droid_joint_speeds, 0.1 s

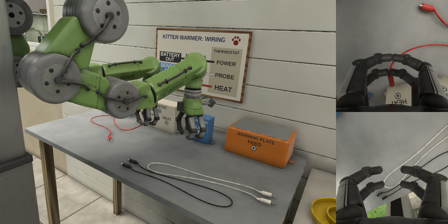R joints 12 -41 96 53 127 139 -123, 423 -270 112, 0 0 -100, -53 -85 0, 34, tips 18 -26 131, 18 25 130, -18 25 130, -18 -25 130. L joints -26 -1 79 17 46 -126 -35, 488 -8 73, -9 2 -100, 27 96 0, 0, tips 18 5 132, 18 -5 132, -18 -13 131, -18 2 131. Torso joints 729. Base. Camera -308 -681 466, 78 55 -30, 58 -81 5

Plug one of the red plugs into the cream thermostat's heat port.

[0.00, 0.00, 0.00, 0.00, 0.00, 0.00, 0.00, 0.73, 0.000, 0.000, 0.000, 0.000, 0.000, 0.000, 0.000, 0.000, 0.000, 0.000, 0.000, 0.000, 0.04, 0.66, -0.67, -0.22, -0.19, 0.34, 0.20, 1.00, 0.000, -0.010, 0.000, 0.000, 0.010, 0.000, 0.000, 0.011, -0.010, 0.000, -0.010, 0.000, 0.000, 0.000, 0.000, 0.00]
